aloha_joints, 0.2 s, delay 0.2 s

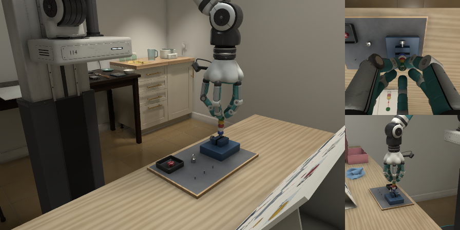R joints -10 46 89 0 44 -19, 644 109 137, 0 0 -100, 87 50 0, 22, tips 0 -20 147, 18 -6 147, 11 15 147, -11 16 146, -18 -5 146. Torso joints 791. Camera 976 -510 368, -60 73 -33, 77 64 -2
[-0.182, 0.811, 1.561, 0.001, 0.770, -0.339, 0.14, 0.000, -0.020, 0.147, 0.018, -0.006, 0.147, 0.011, 0.015, 0.147, -0.011, 0.016, 0.146, -0.018, -0.005, 0.146, 0.791]

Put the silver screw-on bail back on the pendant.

[-0.101, 0.756, 1.639, 0.002, 0.748, -0.420, 0.17, 0.000, -0.021, 0.147, 0.021, -0.007, 0.147, 0.013, 0.017, 0.147, -0.013, 0.018, 0.146, -0.020, -0.006, 0.147, 0.791]
